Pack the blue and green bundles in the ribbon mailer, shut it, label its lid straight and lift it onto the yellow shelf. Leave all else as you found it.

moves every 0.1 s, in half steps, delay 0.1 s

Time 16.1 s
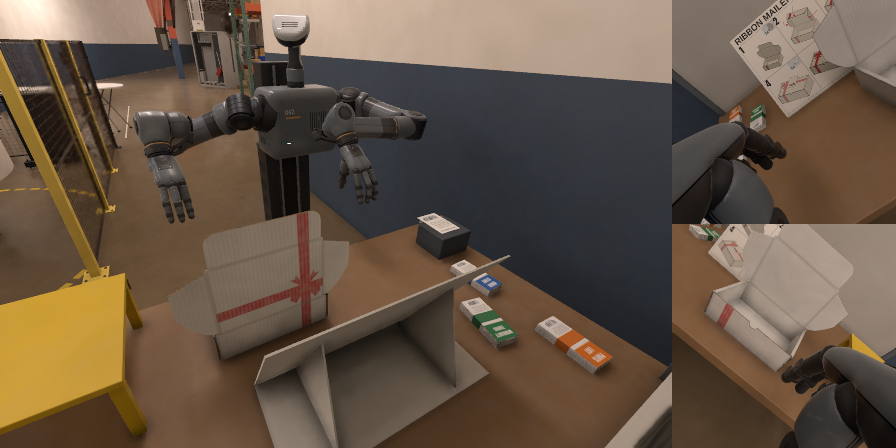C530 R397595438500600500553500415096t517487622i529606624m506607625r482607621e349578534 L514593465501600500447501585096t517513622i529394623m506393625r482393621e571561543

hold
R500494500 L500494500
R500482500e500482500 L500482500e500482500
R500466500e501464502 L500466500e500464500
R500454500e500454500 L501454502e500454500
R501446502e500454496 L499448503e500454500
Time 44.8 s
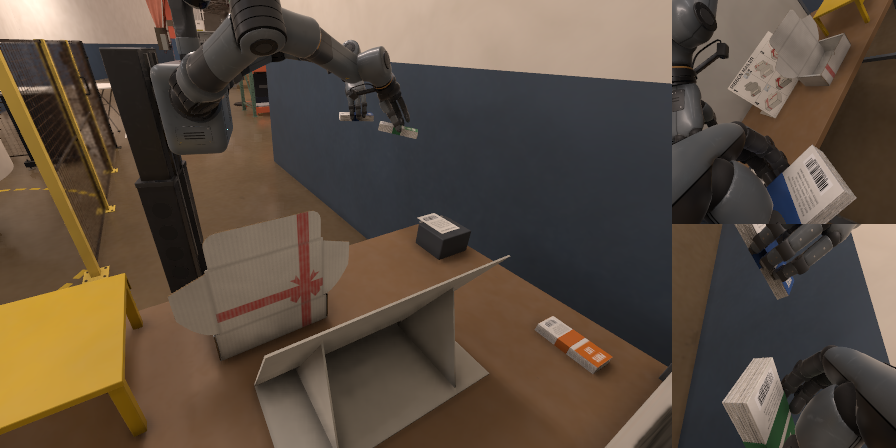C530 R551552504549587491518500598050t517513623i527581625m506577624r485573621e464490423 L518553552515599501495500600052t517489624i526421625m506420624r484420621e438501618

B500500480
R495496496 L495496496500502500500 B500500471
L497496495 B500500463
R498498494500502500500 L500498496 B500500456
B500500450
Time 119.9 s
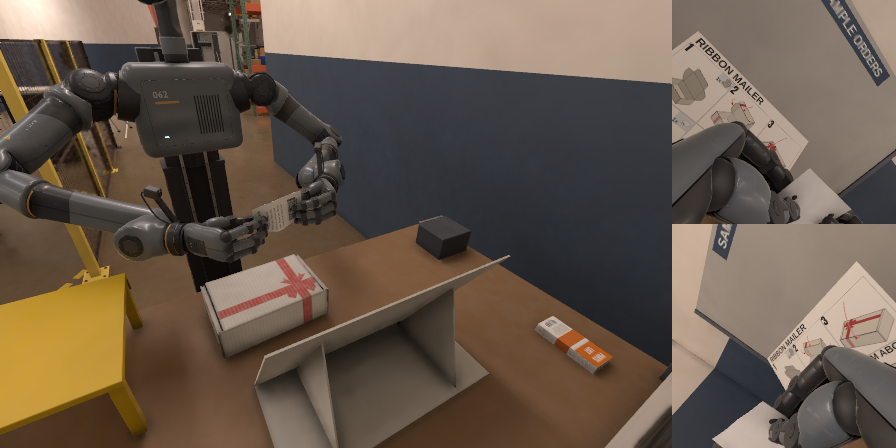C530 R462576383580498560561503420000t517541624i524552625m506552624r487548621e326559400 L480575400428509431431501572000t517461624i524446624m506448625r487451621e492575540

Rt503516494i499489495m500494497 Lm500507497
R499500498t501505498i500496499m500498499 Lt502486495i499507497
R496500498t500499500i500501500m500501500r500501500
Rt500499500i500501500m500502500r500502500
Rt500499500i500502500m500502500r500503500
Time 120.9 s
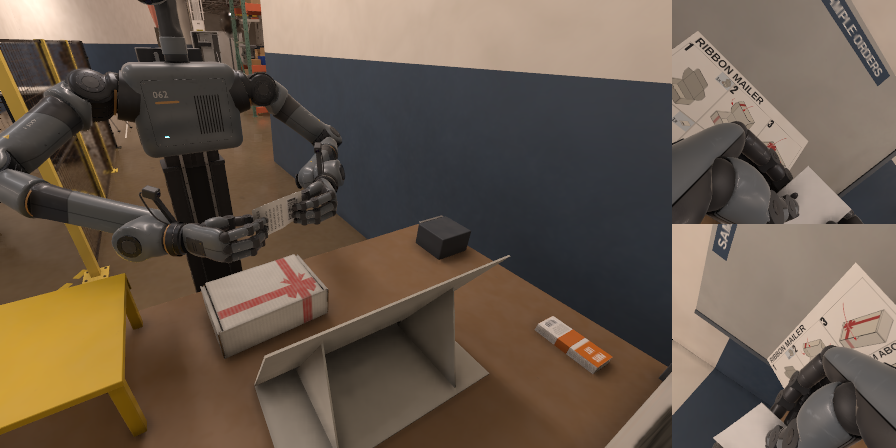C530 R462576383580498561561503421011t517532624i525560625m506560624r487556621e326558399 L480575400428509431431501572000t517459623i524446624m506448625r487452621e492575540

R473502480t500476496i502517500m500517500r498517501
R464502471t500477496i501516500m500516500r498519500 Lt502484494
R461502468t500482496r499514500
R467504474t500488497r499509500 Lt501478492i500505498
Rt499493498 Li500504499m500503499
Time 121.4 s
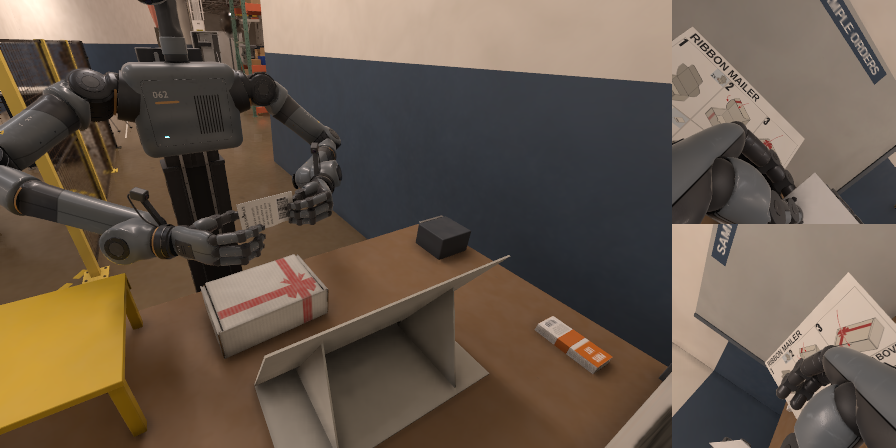C530 R458575380580497560560503420066t518502622i527584624m506584624r484582621e323555399 L478575399428508432431501573000t518466625i524450622m506452624r487452621e491577539

R481502486t499493498r500502500
Rt498495498
Rt498496498 Li500505498m500504498
Rt498495498
Rt500507502 Lt502482494m500506497
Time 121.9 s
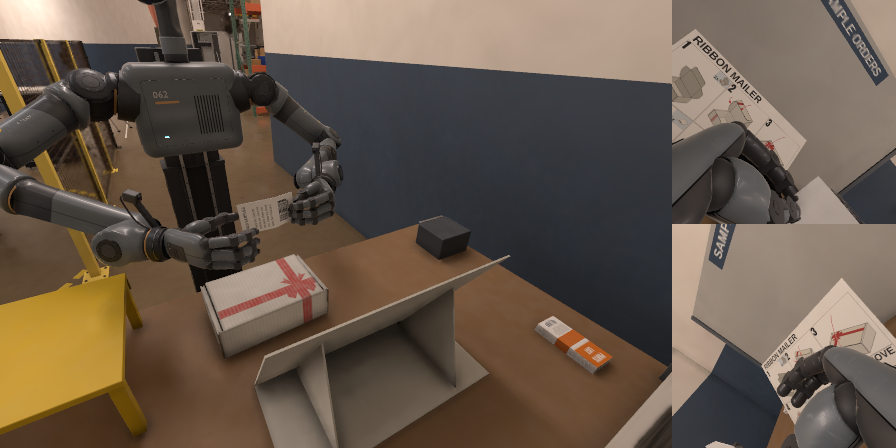C530 R455576377581498559559504419072t517497620i527586624m506586624r484586621e322554399 L480575400428508431431501572000t517461624i524449624m506451625r487452621e492576539

Rt501510503 Li499507497
Rt501510503
R492500495t500503501i499495500m500496500r500496500
R470502479t500504500i499494500m500495500r500495500
R454504465494498502500t500505500i499494500m500495500r500495500 L496500500500498496500
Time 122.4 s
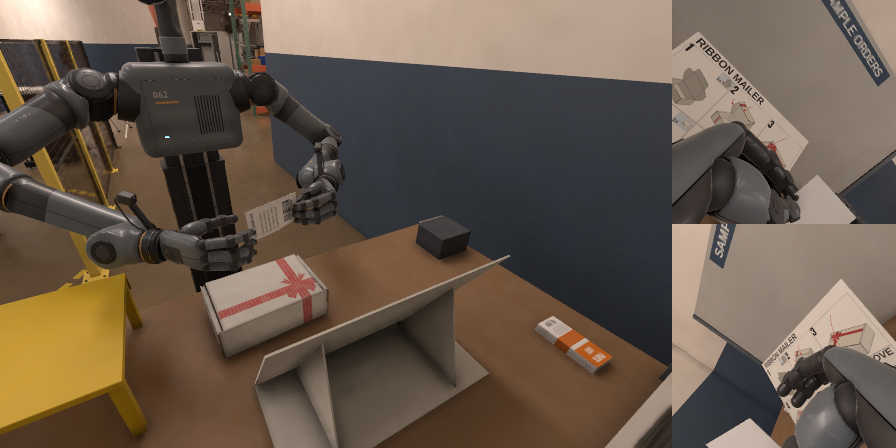C530 R454576377580498560560503420063t517506623i527585624m506585624r484586621e322552398 L481575400428509431431501572000t517461624i524449624m506450625r487452621e492575540

R453510464478492507500t500506500i499495500m500495500r500495500 L487502499501496487500
R462514470466488510500t500506500i500495500m500495500r500495500 L481502496504492476500
R474518479460486512500t500505500i500495500m500495500r500495500 L477504494504488466500e460544493
R484520486457484514500t500505500i500496500m500495500r500495500 L473508496504486462500e453546490
R487518487457484514500t500504500i500496500m500495500r500495500 L471506495503484460500e449546488
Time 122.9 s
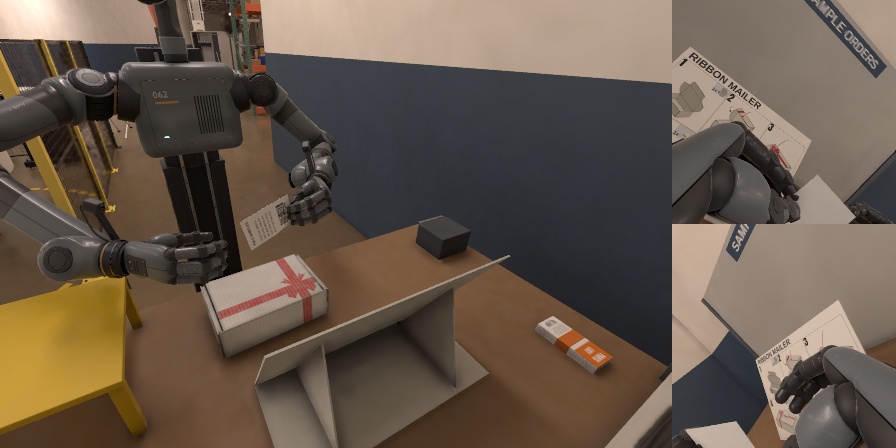C530 R443580369574517565566490426047t517513623i526576624m506577624r485577621e320542396 L477577399435522427428511568000t517461624i524449624m506450625r487452621e486582539

R487518487457484514500t500504500i500496500m500495500r500495500 L472508494504484462500e448544486
R486518490457484514500t500504500i500496500m500496500r500495500 L470506493504486462500
R486518490457484514500t500504500i500496500m500496500r500495500 L470508493505486459500
R486518490457486514500t500504500i500496500m500496500r500495500 L471510492505486459500
R487518491457486514500t500504500i500496500m500496500r500495500 L470512491504486462500
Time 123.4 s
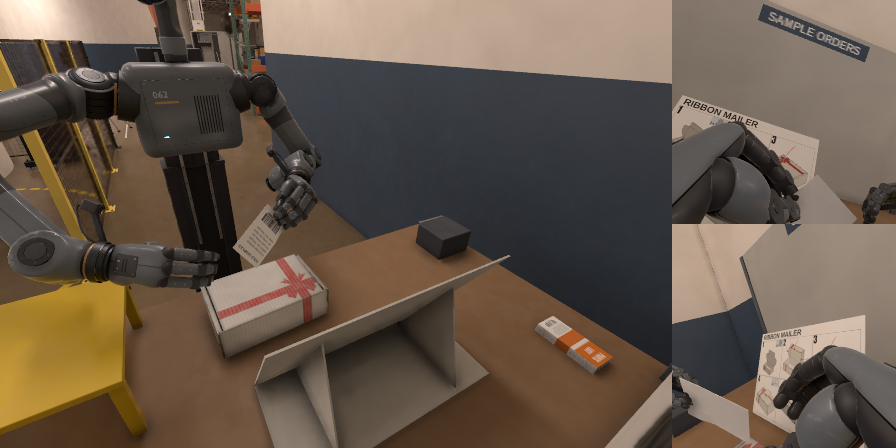C530 R439586365560552560579473445034t517519623i526570624m506570624r485570621e323536394 L470580398459546421428536559000t517461624i524449624m506450625r487452621e473593535

R486520493457484514500t500504500i500496500m500496500r500495500 L470514491504484462500
R486520493457484514500t500504500i500496500m500496500r500495500 L472516490504484462500
R487520491457484514500t500504500i500496500m500496500r500495500 L472520487506486461500e455516482
R487520491457484514500t500504500i500496500m500495500r500494500 L474524486505486459500e459512481
R488520493457486514500t500504500i500496500m500495500r500494500 L476524485503486460500e456512480
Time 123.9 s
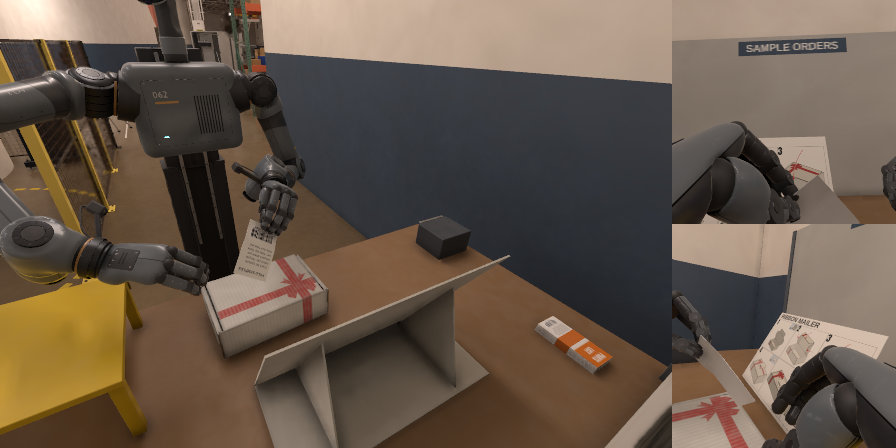C530 R434593362544580540589466471022t517525623i525564624m506563624r486562621e324530393 L464584395491560420438559551000t517461624i524449624m506450625r487452621e458600530

R487522494457486514500t500504500i500496500m500495500r501494500 L476526485504486462500m500507496e461512480
R485520495457484514500t500504500i500496500m500495500r501494500 L473524484506486461500e470508479
R487520494461486513500t500504500i500496500m500495500r500495500 L473524484505486459500e480504477
R491516497469490511500t500504500i500496500m500495500 L473526484504486462500e507498474
R494510499478492507500t500504500i500496500m500495500 L477526486503486465500e527494471
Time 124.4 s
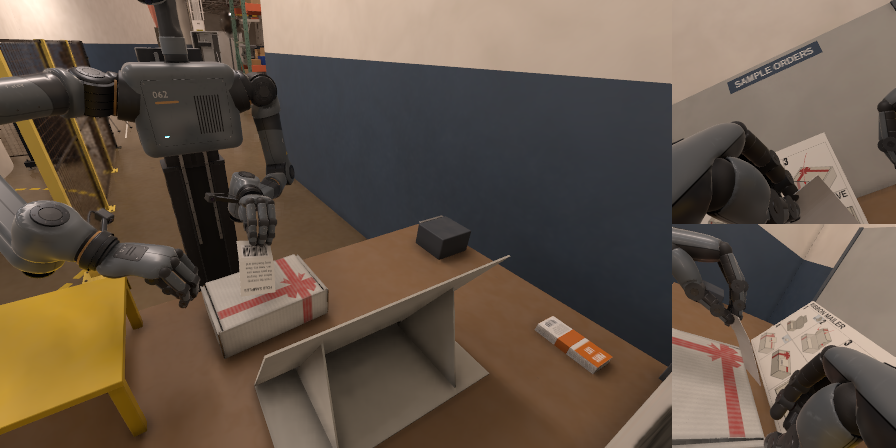C530 R430599359529595509596471497009t517531623i524558624m506556625r487553621e324526393 L458591391525560424457577547000t517461624i524449624m506451625r487452621e449602524

R499504498t499504500i500495500m500497500 L485520488503488472500e519494474
Rt499505500 L490514492503494482500
Rt500505500 L493506497502498492500
Rt500505500
Rt500505500
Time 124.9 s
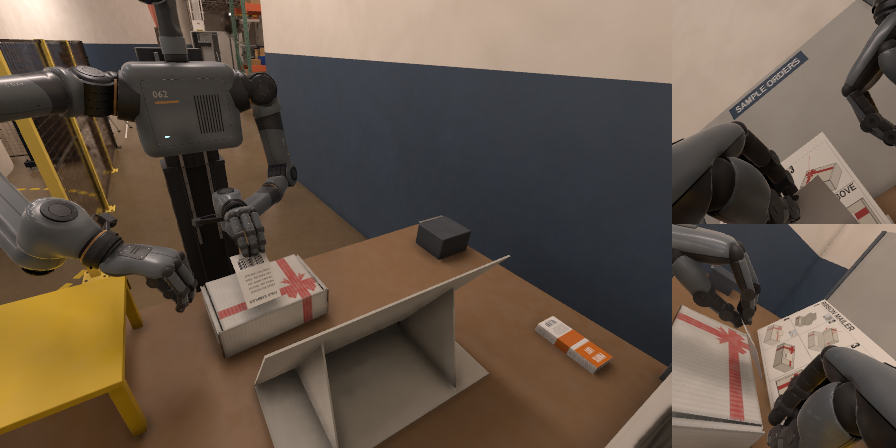C530 R429601358526597501596474503000t517537623i524552625m506551625r487551621e324525393 L454596388544554429471584546000t517461624i524449624m506451625r487452621e453601518

Rt500502500i500499500m500499500
Rt501509497i499494498m500497499 L501502502501502497500
Rt502517493i499489495m500495497 L499510506503506493500
Rt502514495i499491497m500496498 L495516508505510490500
Rt501504499i500496499m500499500 L495522510505512490500
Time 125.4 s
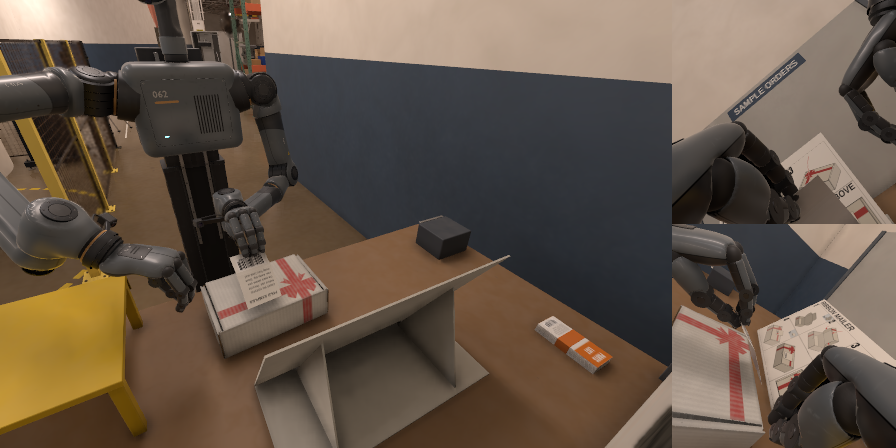C530 R429601358526597501596474503000t516542623i524551625m506550624r487551621e324525393 L454596389544554428474584548000t517461624i524449624m506451625r487452621e454601519

Rt501501499i500498499m500500501 L495524510505508492500
Rt501501499i500498499m500499500 L495528510502504496500
Rm500499499 L493530512
L491532515499500498500
L491526515t503483494i499508497
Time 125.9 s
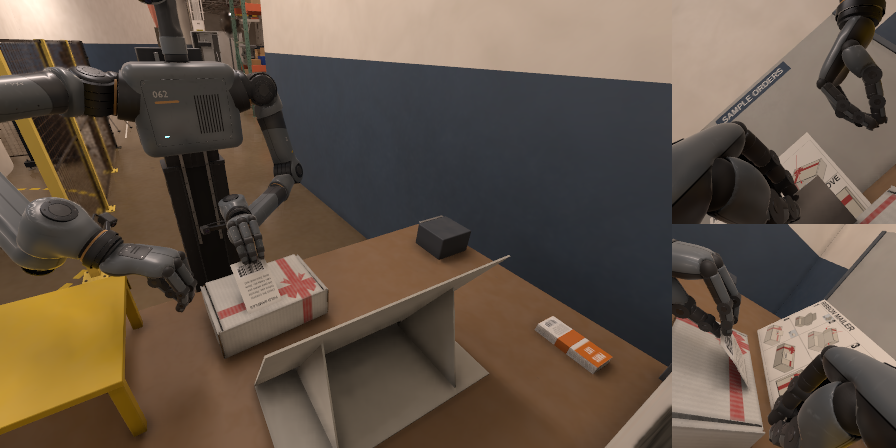C530 R429601358526597501596474503000t516540623i524551625m506550624r487551621e324525393 L453603392543554427483584552000t517461624i524449624m506451625r487452621e457600523

L494514509
hold
hold
R522508512 L503504505498504501500
R548514524t501503499 L503508512498508501500
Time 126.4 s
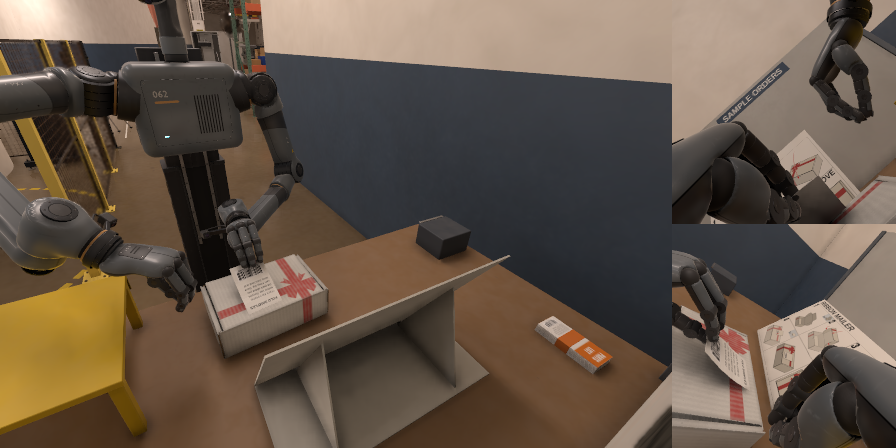C530 R429601358526597501596474503000t516540623i524551625m506550624r487551621e324525393 L451607393543553427483584551000t517461624i524449624m506451625r487452621e458600525

R570520536 L503514512500506500500
R584524541 L501520509499502498500
R588526544 L497526507
R585526540 L496528505
R577528538 L498518504
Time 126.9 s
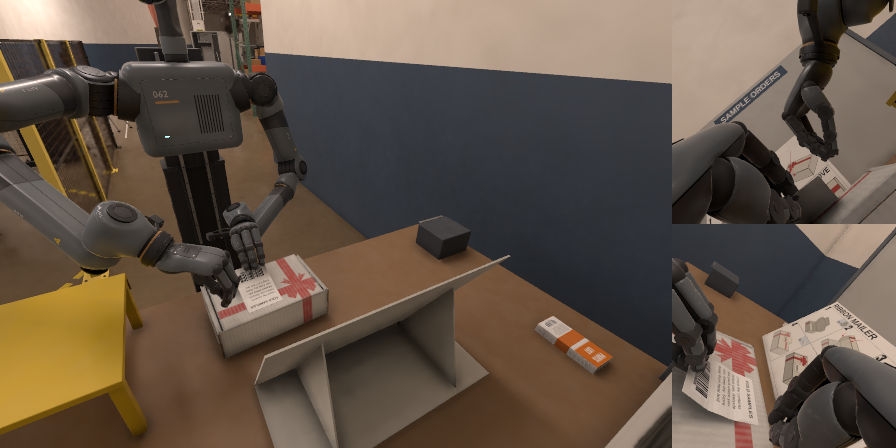C530 R448606368526597501597474503000t516540623i524551625m506550624r487551621e338530391 L451611396540552425485585551000t517461624i524449624m506451625r487452621e461599527

R564532533
R538534518
R514534507
R501534502
R498530501
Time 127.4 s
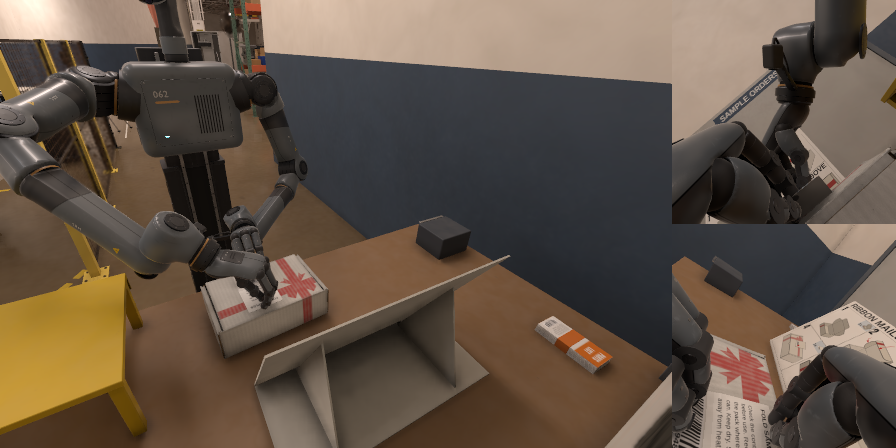C530 R462615374526597501597474503000t517540623i524551625m506550624r487551621e350537391 L451614396540552425485585551000t517461624i524449624m506451625r487452621e461599527

R494526509t501506498i500495498 L499502498
R491520515t502513495i499491496m500496498 L501504497
R486520523t503519492i499486494m500493497 L502504496
R483520530
R482520528i499486494m500493497 L502502496
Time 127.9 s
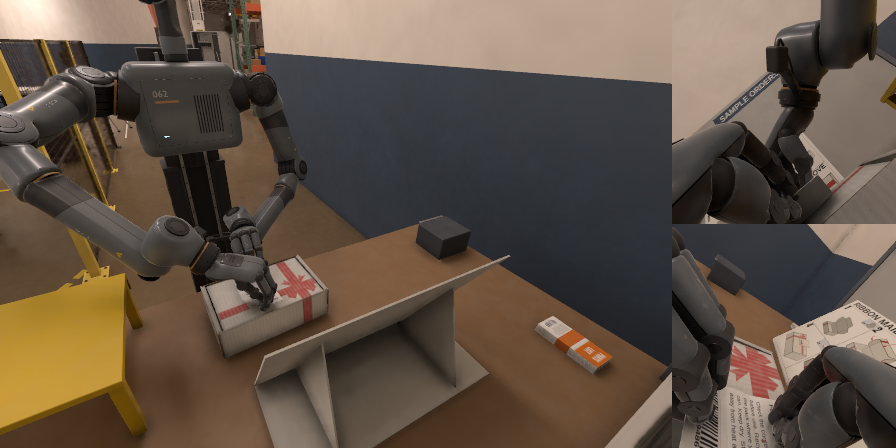C530 R461618376527596500596473503000t516545621i524552625m506551624r487551621e348539391 L451614396540552425485585551000t517462624i524449624m506451624r487452621e461599527

R484520527 L504502495
R488520518
Lt502483494i499509496m500506497
R495520508
hold
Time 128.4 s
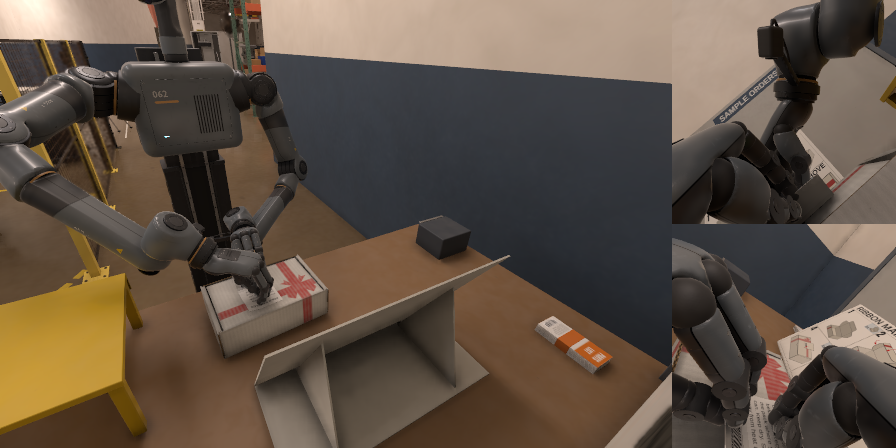C530 R458618380527596499596473503000t515546621i524552625m506552624r487551621e345539391 L451614396540552425485585551000t517462624i524449624m506451624r487452621e461599526

Lt500499500i500497501m500496501r500497500
Lt501500500m500497500
Lt500499500i500497500m500497500r500497500
Lt499500500i500497500m500496500r500497500
Li500497500r500497500
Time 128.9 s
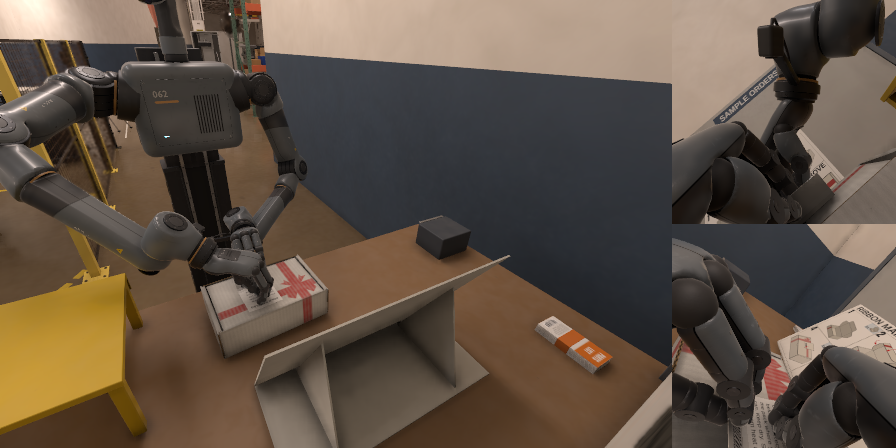C530 R458618380527596499596473503000t515546621i524552625m506552624r487551621e345539391 L451614396540552425485585551000t518462625i524445625m506448625r487449621e461599526

Li500497500m500496500r500497500
Lt500501500i500497500m500496500r500497500
Li500497500m500496501r500497500
Li500497500m500495501r500497500
Li500497500m500495501r500497500
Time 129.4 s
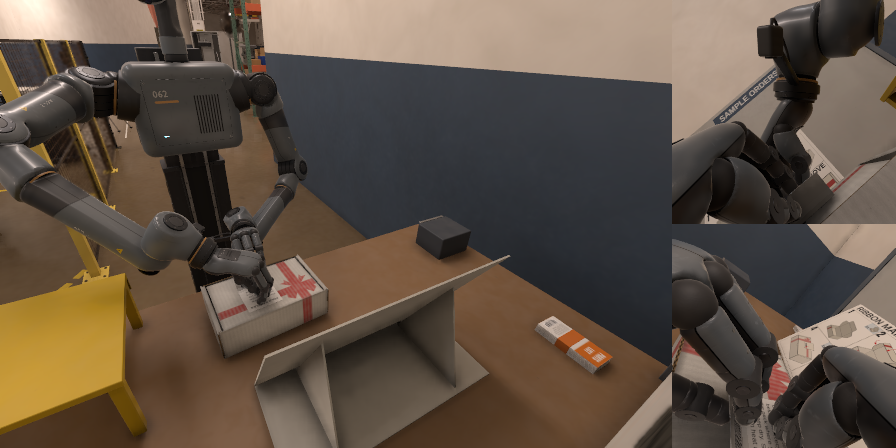C530 R458618380527596499596473503000t515546621i524552625m506552624r487551621e345539391 L451614396540552425485585551004t517462624i525441625m506442625r487445621e461599526

Li500497500m500495501r500497500
Li500497500m500495501r500497500
Li500496500m500495501r500497500
Li500496500m500495501r500497500
Li500495501m500495501r500497500
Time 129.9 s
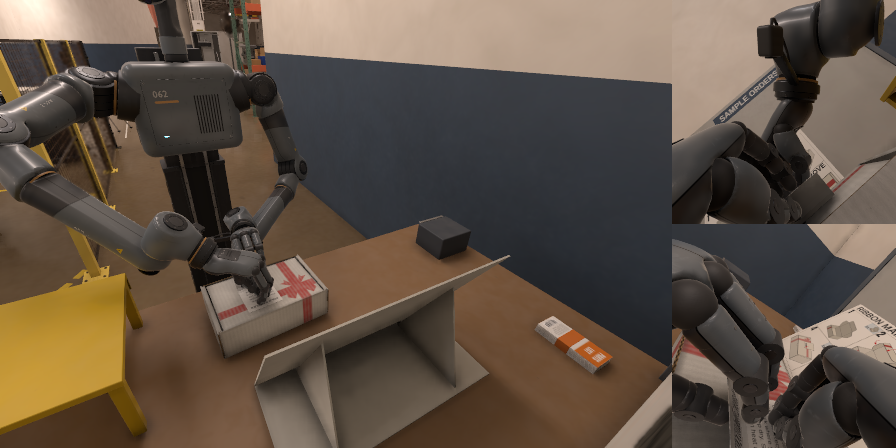C530 R458618380527596499596473503000t515546621i524552625m506552624r487551621e345539391 L451614396540552425485585551010t517462624i525436624m506434627r486440621e461599526

Li500495501m500495501r500497499
L501502497i500495500m500495500r500497499
Li500496500m500495500r500496500
Li500495500m500495500r500495501
Li501494500m500496500r500495501
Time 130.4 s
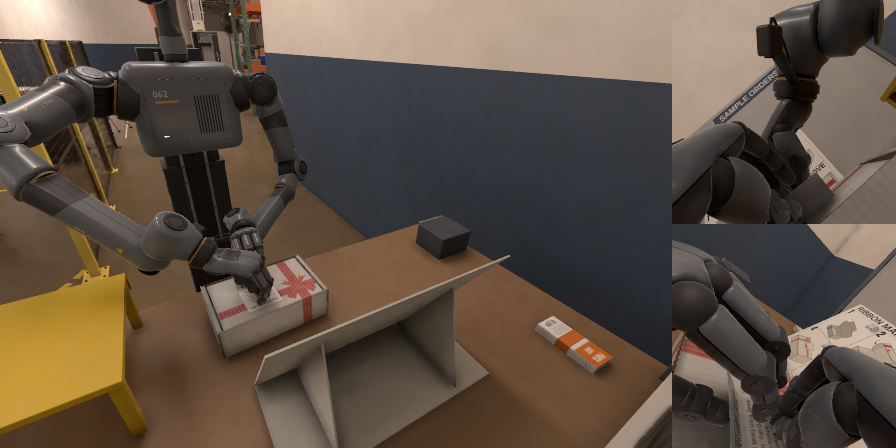C530 R458618381527596499596473503000t515546621i524552625m506552624r487551621e345539391 L451614396540552425485585551018t517462624i526429625m506427627r486436620e461599526

Lr500495500
L500502500t500499500r500495500
L498502501r500495500
L496500505t500499500r500495500
L494500509r500495500
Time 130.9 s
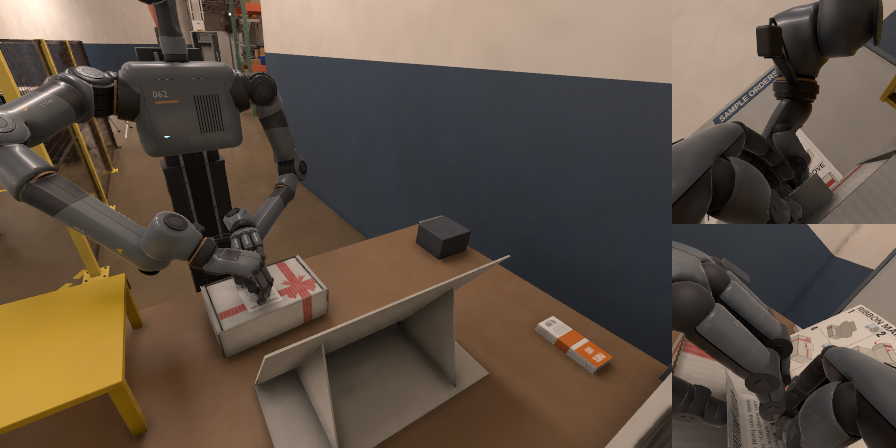C530 R458618381527596499596473503000t515546621i524552625m506552624r487551621e345539391 L451615396540552425485585551023t517462625i526423625m506423627r485428621e461599526

L493498512r500495500
L493496514r500495500
L491496515r500496500
L490496514r500497500
L491496513
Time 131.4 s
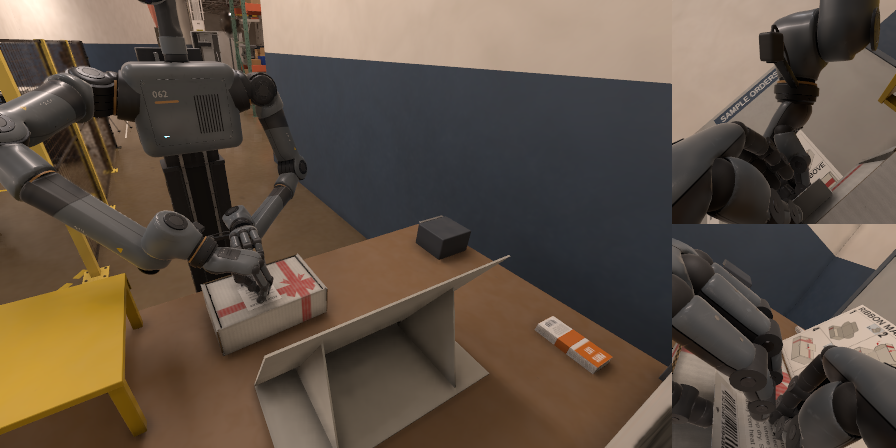C530 R458618382527596500596473503000t516546621i524552625m506551624r487551621e345539391 L449615399541552425485585551026t517465626i526423625m506423627r484420621e461599528

L494496509498502501500t501496499
hold
L495496503500500500500
hold
hold
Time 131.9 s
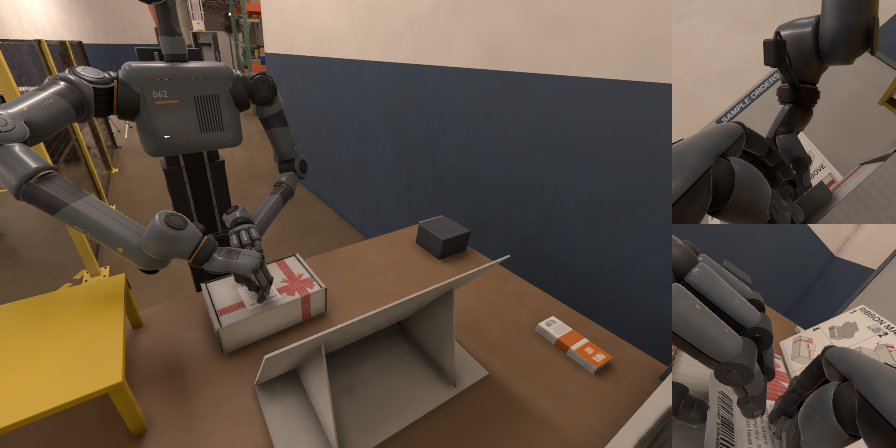C530 R458618382527596500596473503000t516546621i524552625m506550624r487551621e345539391 L449614400540552424486585550026t517465626i526423625m506423627r484419621e461599529

R500522496 L497498499509502506500
R500522493 L499498498520500513500
L499498498526500514500
L499500498527500516500
L502500496528500518500i500499500m500499499
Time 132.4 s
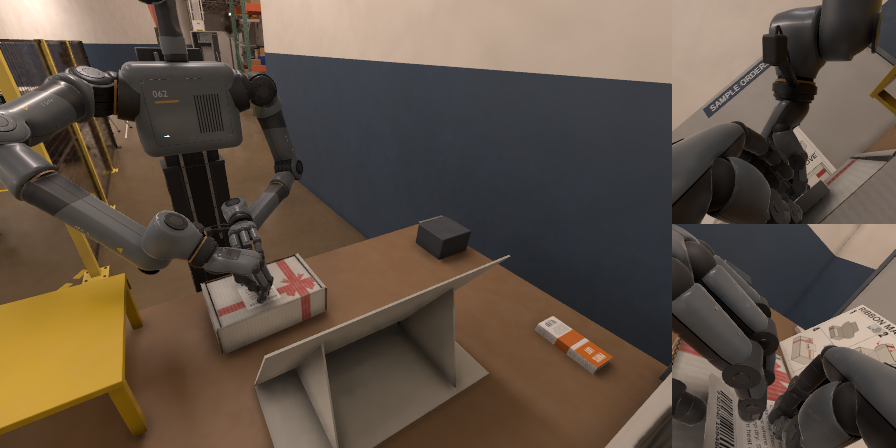C530 R458618381527596500596473503000t516546621i524552625m506550624r487551621e345539391 L448615400536563431480577560024t517463625i526423625m506423627r484419621e456600531

L503502493528500518500i500498500m500497499
L503504493529500515500i500497500
L504504495529500515500m500497499
L502502496527500516500i500498500
L501502497523500514500m500499499
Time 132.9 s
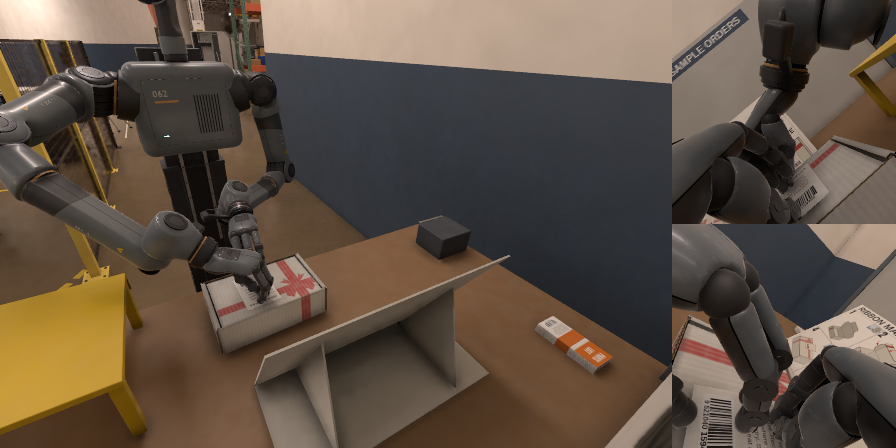C530 R458618381527596500596473503000t516546621i524552625m506550624r487551621e345539391 L448615401525583451469555578025t517462625i527420625m506420626r484419621e449602529

L501502497514500507500m500500499
hold
hold
hold
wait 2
L505504492
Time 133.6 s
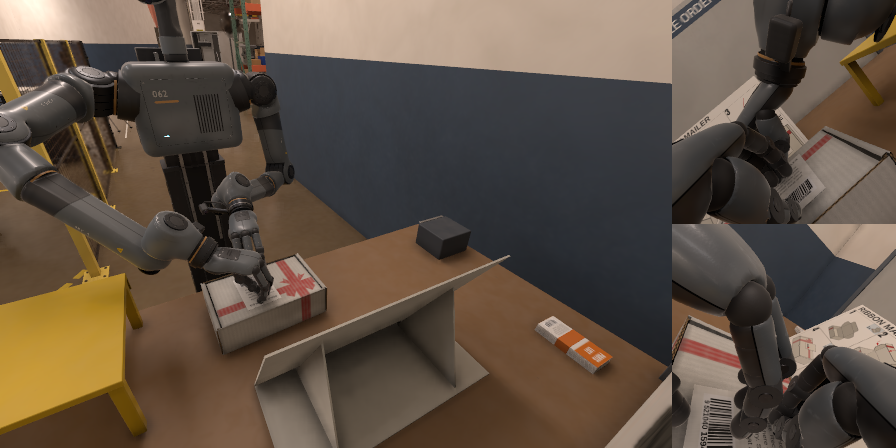C530 R458618381527596500596473503000t516546621i524552625m506550624r487551621e345539391 L448615401519590460466544583026t517462625i527420625m506419625r484419621e449602526

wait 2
L502504496
hold
L502500499
L496484512501500502500
L494470528502498506500
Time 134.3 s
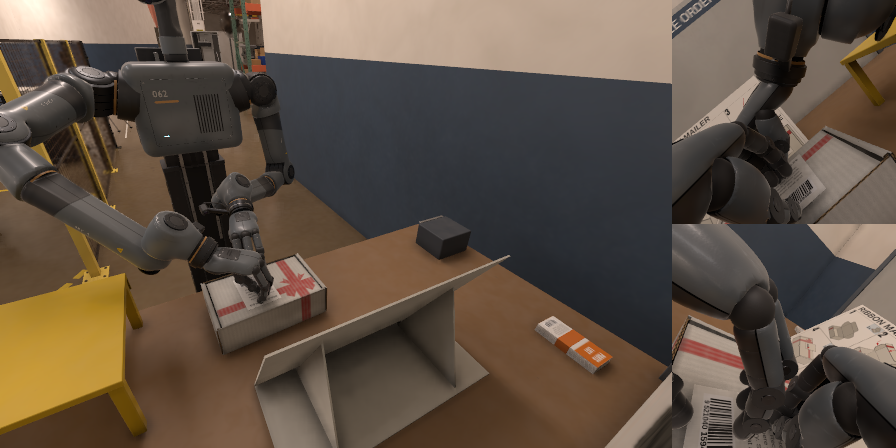C530 R458618381527596500596473503000t516546621i524552625m506550624r487551621e345539391 L448615401519590460466544583026t517462625i527420625m506419625r484419621e449602526

L512470537499488520500
R498522497 L535476539498480534500
R493522507501502502500 L545482537497476540500
R485520521 L547484536498476542500e481500529
R478520533502502503500 L544488528498476542500e480500517
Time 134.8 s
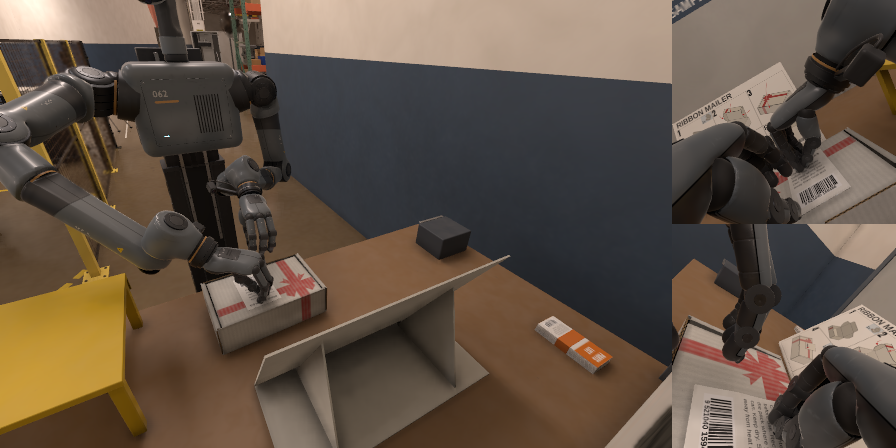C530 R458618382527596499596473502000t516546621i524552625m506551624r487551621e344539391 L452608411504591460447536576026t517462625i527419625m506419625r484419621e445602534

R476518537 L541492519495474541500e495500508
R477518538 L540496510495474541500e509500499
R478518536 L543500503497474540500e505500492
R478518536 L540502500497476540500e511498491
R477518534 L538502499498476542500e511500491
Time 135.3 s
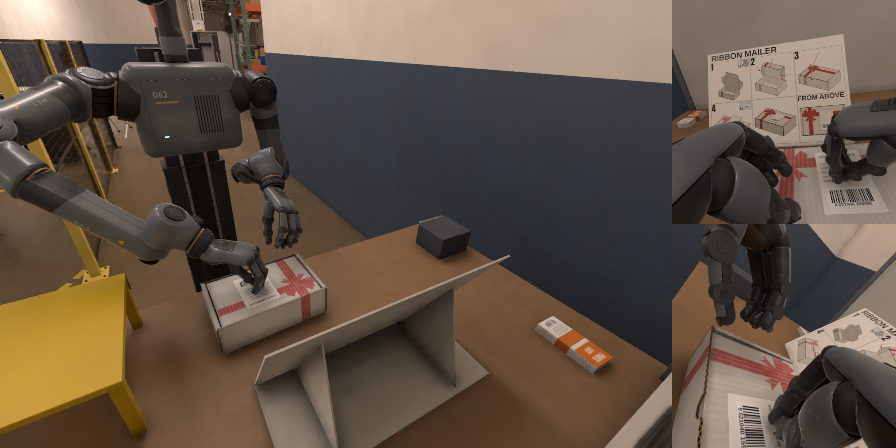C530 R454618390527596499596473501000t516546621i524552625m506551624r487551621e339538391 L463606416479586454420512559026t517462625i527419625m506419625r484419621e444602536

R477518534 L539502501497476540500e505502490
R478518536 L540502503497474540500e513500494
R478516536 L540502503498474542500e507500493
R478516533 L539504501497476543500e507498493
R485516521 L537504502495476541500e514498496
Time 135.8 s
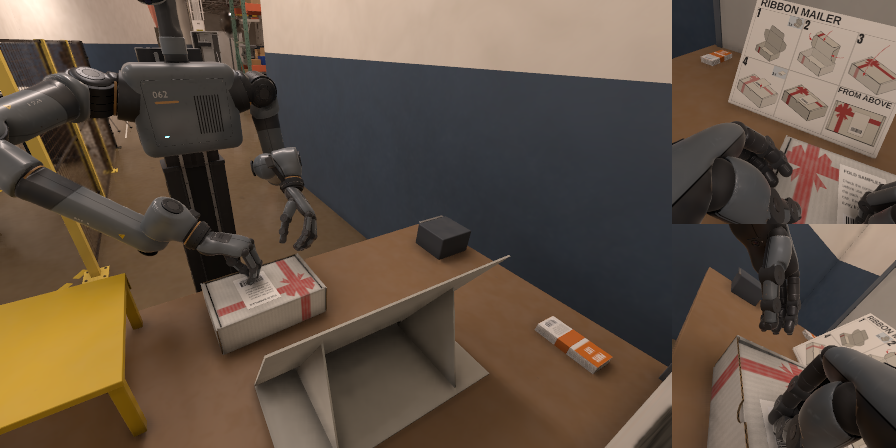C530 R449618398527596499596473501000t515546621i524552625m506551624r487551621e335538392 L472606417459572443410480539026t517462625i527419625m506419625r484419621e446602534

L537502502497474540500e510500494
Rt504516493 L537504502497474540500e514498496
L534504502498476537500e512498497
L530502502499482532500
L522502500498486523500
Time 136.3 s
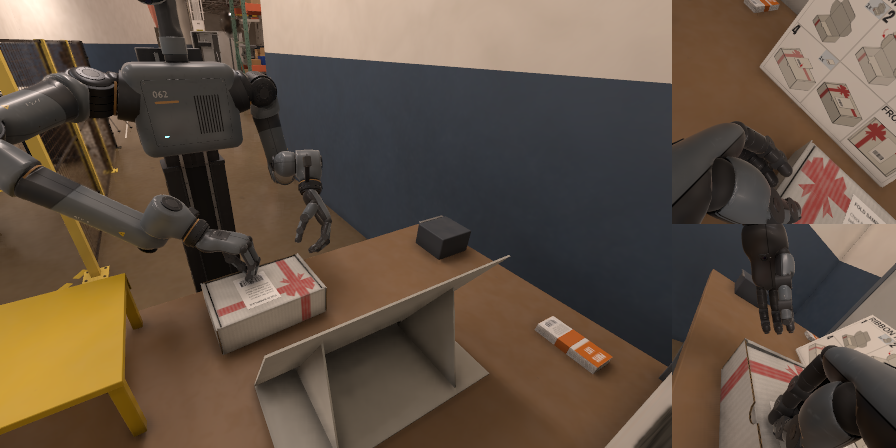C530 R447619400527596499596473501000t516546621i524552625m506551624r487551621e334538392 L482606417451551430418447519026t517462625i527419625m506419625r484419621e450602532

L512502500499492513500
Rt503513495i499487495m500494498
Rt502505498i499493497m500497499
Rt501497500i500497499m500499500
Rt501496500i500498499m500500501
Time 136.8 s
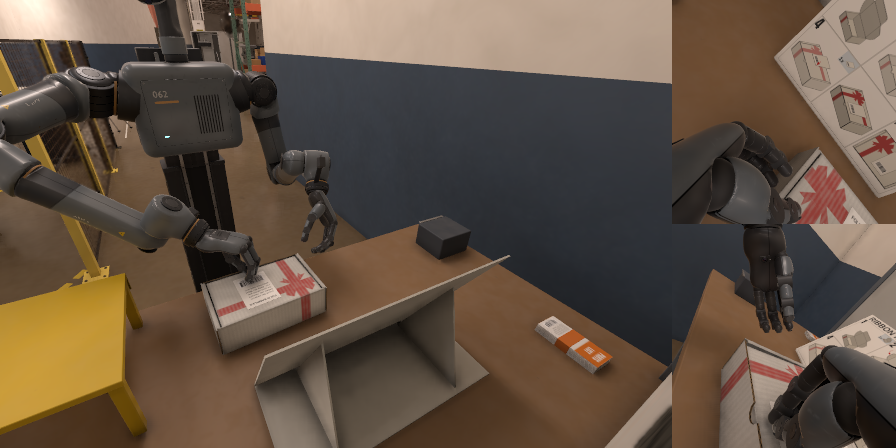C530 R447618400527596499596473501000t516546621i524553625m506551624r487551621e334538392 L485606417450545426423438515026t517462625i527419625m506419625r484419621e449602531

hold
Rt500500499i500496498m500499500 L500500500
Rt501509496i499491497m500497499 L499498503
Rt501511496i499491497m500496499
Rt501503499i500496499m500499500
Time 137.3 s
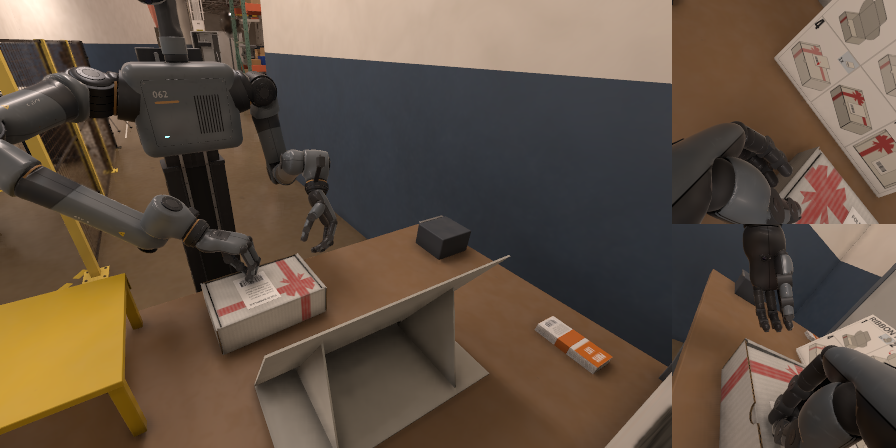C530 R447619400527596499596473501000t516544620i524552625m506551624r487551621e334538392 L485606418450545426423438515026t517462625i527419625m506419625r484419621e449602531

Rt500496501i500499500m500500501
Ri500499500m500501501
R493500504506500501500t500493502i500503501m500504502r500504500 L501510494t499517499i499508500m500509500r501509500e508498505
R492472503507504500500t499478504i502518503m500514503r499513502 L500528488t499523499i500503500m500503500r500503500e520496513
R494458494512512500500t499463503i503534502m500532503r497531501 L501544483t500525499i500496500m500496500r500496500e519496511
R491468487521526496500t500464500i503531500m500531500r497533500 L503554482t500522499i501487499m500487499r499487500e508498502
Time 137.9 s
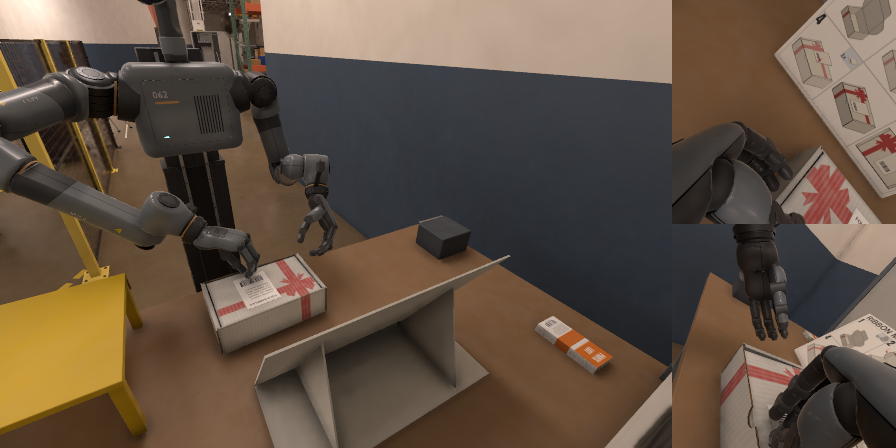C530 R446615400527596502596473498015t515530623i525563628m506561626r486560623e332536392 L485610416450545426423438515038t517478624i526424625m506424625r485423621e451602532

R486486483529534493500i502520498 L503554482t500516500i501487500m500487500r499487500
R483492480532536494500t501490499i501511498m500513498r499512498 L499544484t500510500m500491500
R483494480532536494500i501505498 L498526489
R485494481531538492500m500504499r500503499 L501512497
R486494483531538492500
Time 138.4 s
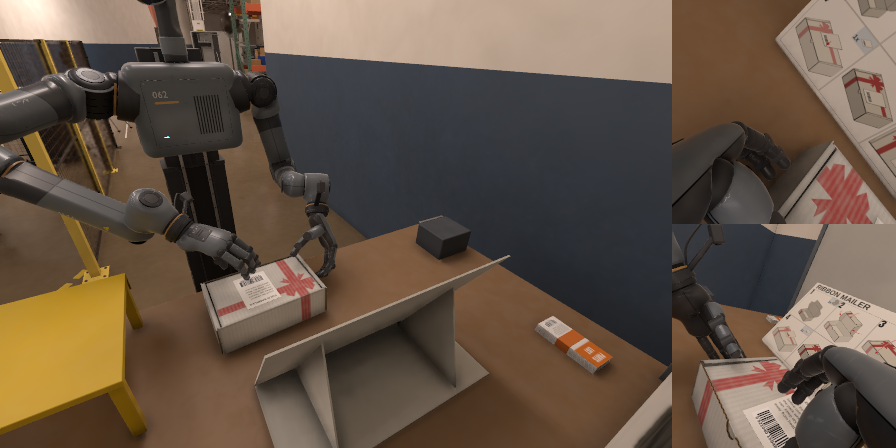C530 R443611396535592518588474460074t516501623i528591626m506592625r484591621e324538394 L485621412450545426423438515072t517498624i528409625m506409625r483409621e451602532

R485494484531536492500t501501500
R484496482531536492500i500499499 L500500500
R484496482532536494500i500499500
R484496482532538494500
R485494484531538492500e478514514
